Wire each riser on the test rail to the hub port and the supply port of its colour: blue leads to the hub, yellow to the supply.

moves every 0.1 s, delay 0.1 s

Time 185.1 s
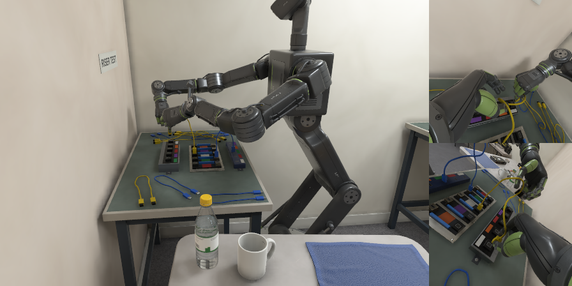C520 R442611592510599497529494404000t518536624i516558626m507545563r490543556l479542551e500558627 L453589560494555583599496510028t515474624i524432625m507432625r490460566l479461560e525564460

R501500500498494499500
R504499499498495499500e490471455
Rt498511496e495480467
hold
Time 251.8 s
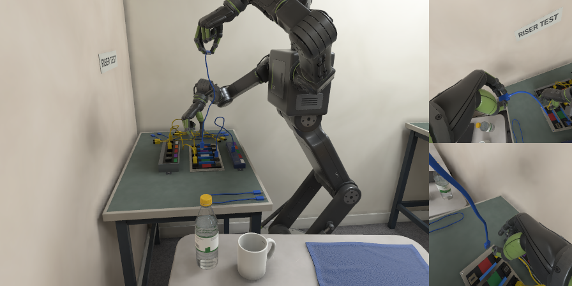C520 R480599533520594473419500442016t515525624i516568625m506544574r490540566l479539559e511578631 L493511498487597519597508524012t514468625i525442626m506440625r490457556l478458551e559501436

hold
hold
hold
hold
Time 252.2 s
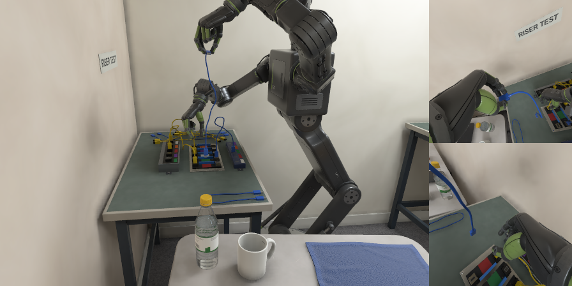C520 R480599533520594473419500442016t515525624i516568625m506544574r490540566l479539559e511578631 L493511498487597519597508524012t514468625i525442626m506440625r490457556l478458551e559501436

hold
hold
hold
hold
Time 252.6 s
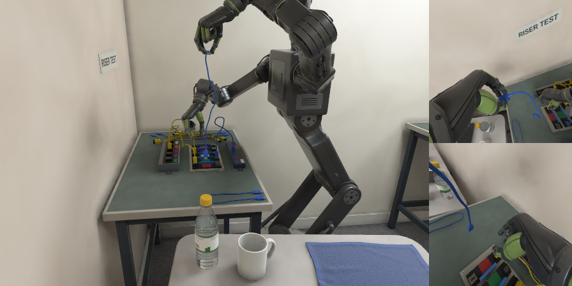C520 R480599533520594473419500442016t515525624i516568625m506544574r490540566l479539559e511578631 L493511498487597519597508524012t514468625i525442626m506440625r490457556l478458551e559501436

Li497510496m500505498
hold
hold
hold
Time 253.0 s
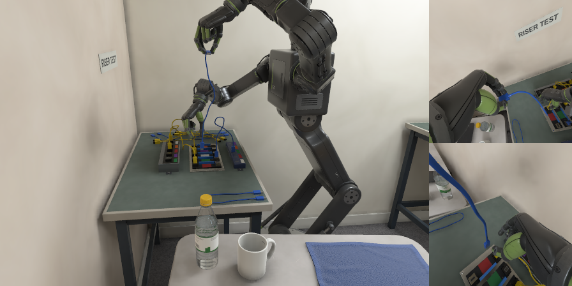C520 R480599533520594473419500442016t515525624i516568625m506544574r490540566l479539559e511578631 L493511498487597519597508524012t514468625i523442626m506440625r490457556l478458551e559501436

hold
hold
hold
hold
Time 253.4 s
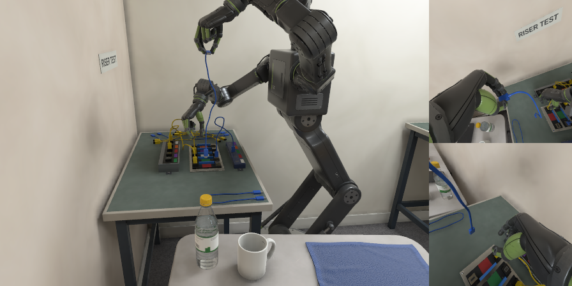C520 R480599533520594473419500442016t515525624i516568625m506544574r490540566l479539559e511578631 L493511498487597519597508524012t514468625i523442626m506440625r490457556l478458551e559501436

hold
hold
hold
hold
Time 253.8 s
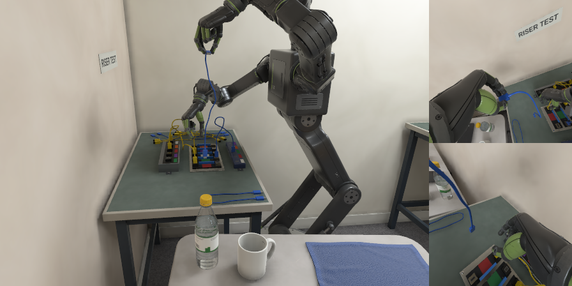C520 R480599533520594473419500442016t515525624i516568625m506544574r490540566l479539559e511578631 L493511498487597519597508524012t514468625i523442626m506440625r490457556l478458551e559501436

hold
hold
hold
hold
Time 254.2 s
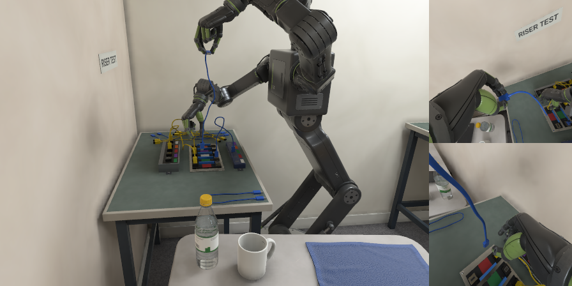C520 R480599533520594473419500442016t515525624i516568625m506544574r490540566l479539559e511578631 L493511498487597519597508524012t514468625i523442626m506440625r490457556l478458551e559501436

hold
hold
hold
hold
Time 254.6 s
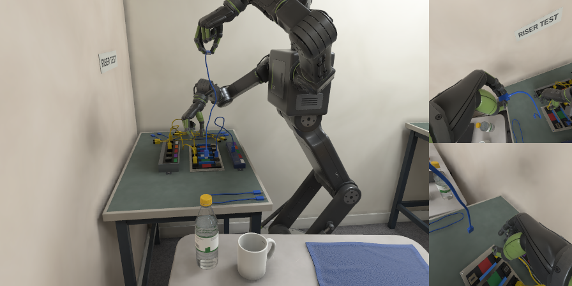C520 R480599533520594473419500442016t515525624i516568625m506544574r490540566l479539559e511578631 L493511498487597519597508524012t514468625i523442626m506440625r490457556l478458551e559501436

hold
hold
hold
hold
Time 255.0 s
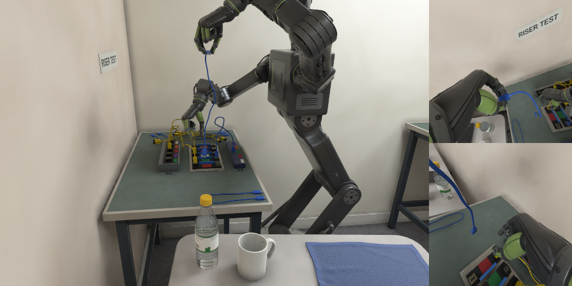C520 R480599533520594473419500442016t515525624i516568625m506544574r490540566l479539559e511578631 L493511498487597519597508524012t514468625i523442626m506440625r490457556l478458551e559501436

hold
hold
hold
hold
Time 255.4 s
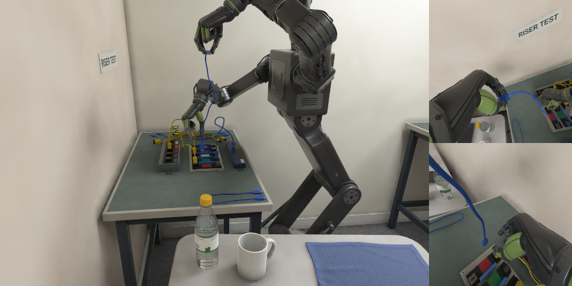C520 R480599533520594473419500442016t515525624i516568625m506544574r490540566l479539559e511578631 L493511498487597519597508524012t514468625i523442626m506440625r490457556l478458551e559501436

Lt502485495i499509497
hold
hold
hold
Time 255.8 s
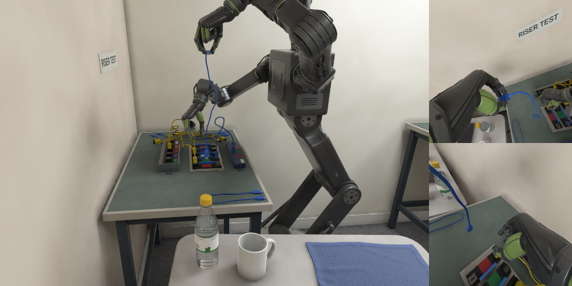C520 R480599533520594473419500442016t515525624i516568625m506544574r490540566l479539559e511578631 L493511498487597519597508524012t514468625i524442626m506440625r490457556l478458551e559501436

hold
hold
hold
hold
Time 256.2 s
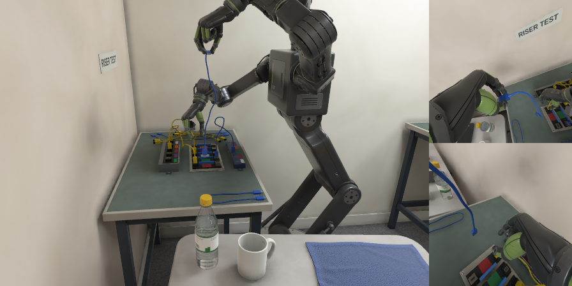C520 R480599533520594473419500442016t515525624i516568625m506544574r490540566l479539559e511578631 L493511498487597519597508524012t514468625i524442626m506440625r490457556l478458551e559501436

hold
hold
hold
hold
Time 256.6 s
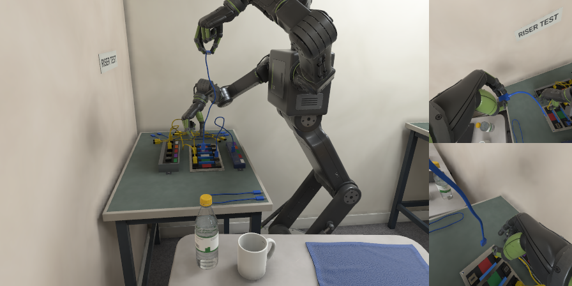C520 R480599533520594473419500442016t515525624i516568625m506544574r490540566l479539559e511578631 L493511498487597519597508524012t514468625i524442626m506440625r490457556l478458551e559501436

hold
hold
hold
hold
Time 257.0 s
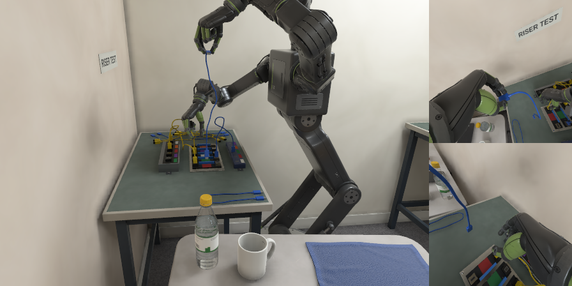C520 R480599533520594473419500442016t515525624i516568625m506544574r490540566l479539559e511578631 L493511498487597519597508524012t514468625i524442626m506440625r490457556l478458551e559501436

hold
hold
hold
hold
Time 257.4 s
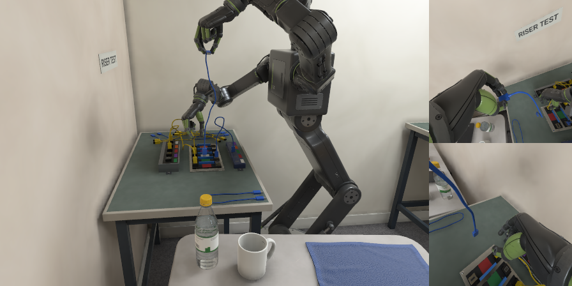C520 R480599533520594473419500442016t515525624i516568625m506544574r490540566l479539559e511578631 L493511498487597519597508524012t514468625i524442626m506440625r490457556l478458551e559501436

hold
hold
hold
hold
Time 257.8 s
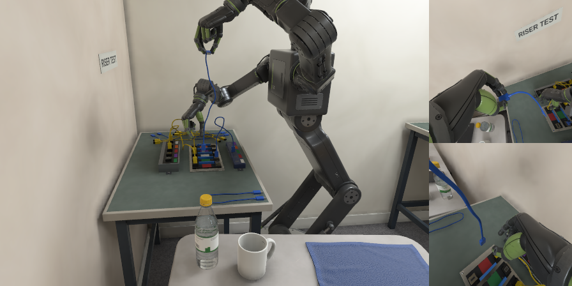C520 R480599533520594473419500442016t515525624i516568625m506544574r490540566l479539559e511578631 L493511498487597519597508524012t514468625i524442626m506440625r490457556l478458551e559501436

hold
hold
hold
hold
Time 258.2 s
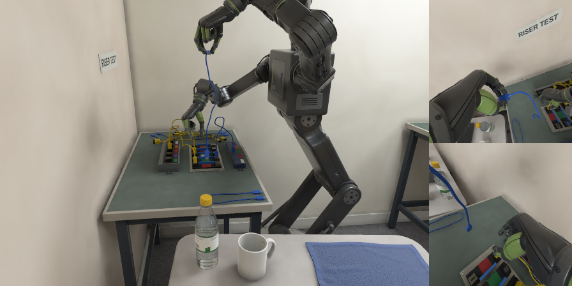C520 R480599533520594473419500442016t515525624i516568625m506544574r490540566l479539559e511578631 L493511498487597519597508524012t514468625i524442626m506440625r490457556l478458551e559501436

hold
hold
hold
hold
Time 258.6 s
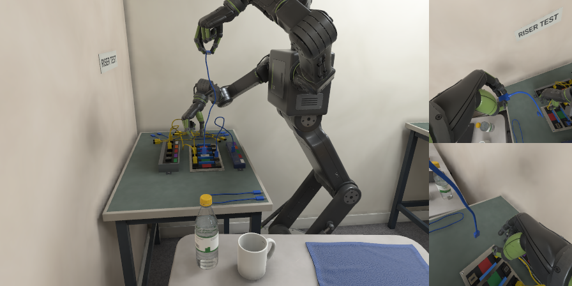C520 R480599533520594473419500442016t515525624i516568625m506544574r490540566l479539559e511578631 L493511498487597519597508524012t514468625i524442626m506440625r490457556l478458551e559501436

hold
hold
hold
hold
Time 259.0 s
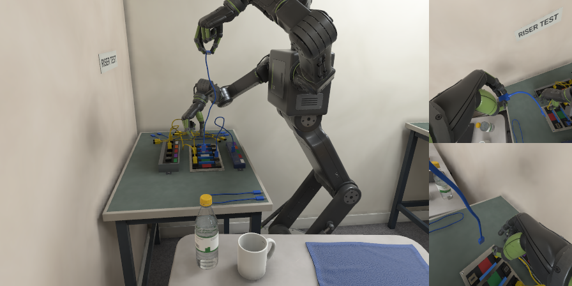C520 R480599533520594473419500442016t515525624i516568625m506544574r490540566l479539559e511578631 L493511498487597519597508524012t514468625i524442626m506440625r490457556l478458551e559501436

hold
hold
hold
hold
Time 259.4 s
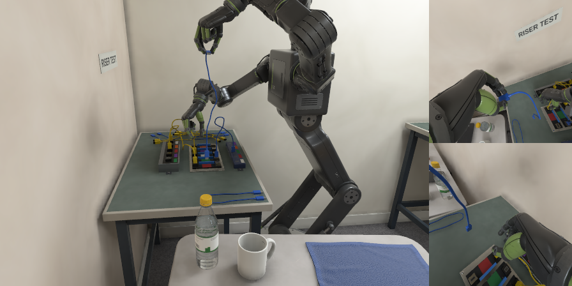C520 R480599533520594473419500442016t515525624i516568625m506544574r490540566l479539559e511578631 L493511498487597519597508524012t514468625i524442626m506440625r490457556l478458551e559501436

hold
hold
hold
hold
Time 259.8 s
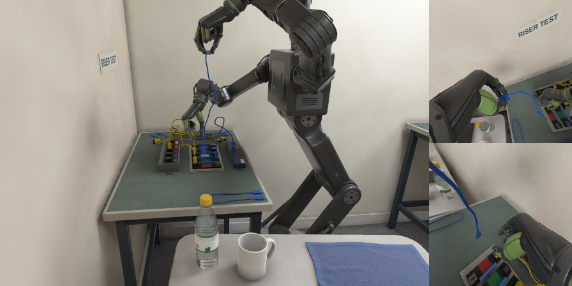C520 R480599533520594473419500442016t515525624i516568625m506544574r490540566l479539559e511578631 L493511498487597519597508524012t514468625i524442626m506440625r490457556l478458551e559501436

hold
hold
hold
hold
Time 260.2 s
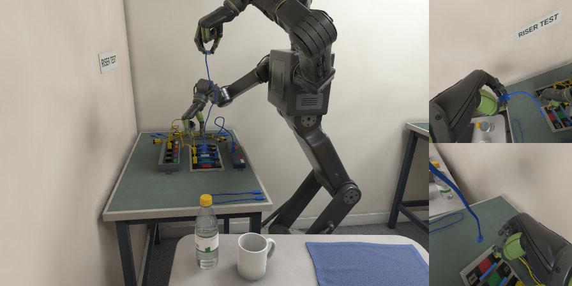C520 R480599533520594473419500442016t515525624i516568625m506544574r490540566l479539559e511578631 L493511498487597519597508524012t514468625i524442626m506440625r490457556l478458551e559501436

hold
hold
hold
hold
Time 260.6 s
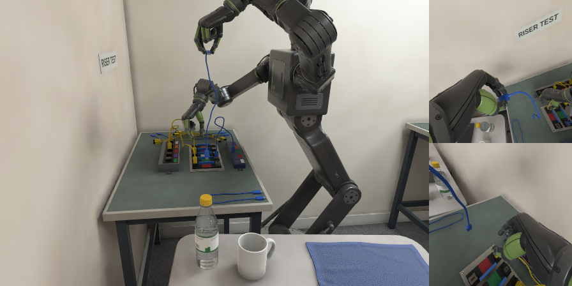C520 R480599533520594473419500442016t515525624i516568625m506544574r490540566l479539559e511578631 L493511498487597519597508524012t514468625i524442626m506440625r490457556l478458551e559501436

hold
hold
hold
hold
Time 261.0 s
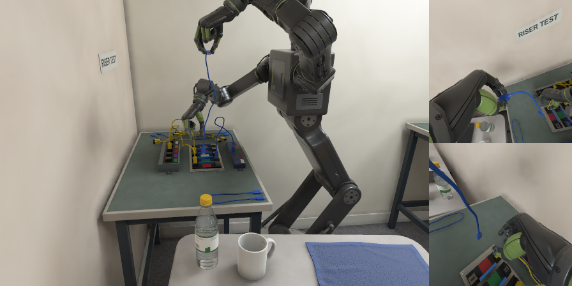C520 R480599533520594473419500442016t515525624i516568625m506544574r490540566l479539559e511578631 L493511498487597519597508524012t514468625i524442626m506440625r490457556l478458551e559501436

hold
hold
hold
hold
